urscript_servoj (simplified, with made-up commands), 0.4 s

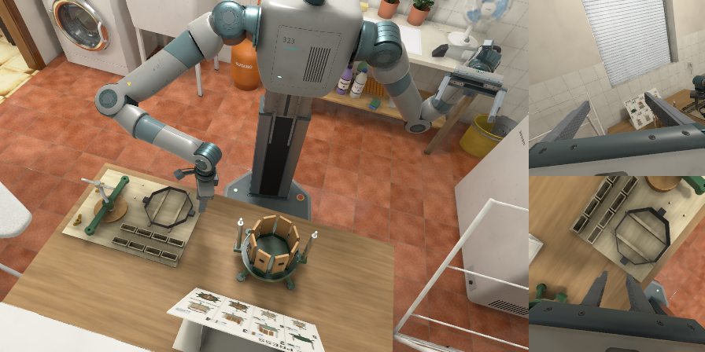R joints 44 53 -75 126 -129 92 142, 425 -289 127, 4 -12 -99, -95 -30 0, 44. L joints -11 37 85 143 -65 82 -16, 321 432 606, 87 -49 -7, -49 -86 -16, 128. Torso joints 882. Base. Camera 1039 -125 1148, -60 4 -80, -7 99 11
right: servoj([0.7764, 0.9294, -1.3160, 2.1921, -2.2506, 1.6127, 2.4835])
right: rq_move(167)
left: servoj([-0.1855, 0.6423, 1.4855, 2.4908, -1.1262, 1.4365, -0.2836])
left: rq_move(0)
set_torso([0.882])
set_base([0.000, 0.000, 0.0000])

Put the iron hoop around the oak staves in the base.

right: servoj([0.7537, 0.9584, -1.3017, 2.1727, -2.2368, 1.5654, 2.5389])
set_base([0.000, 0.000, 0.0002])
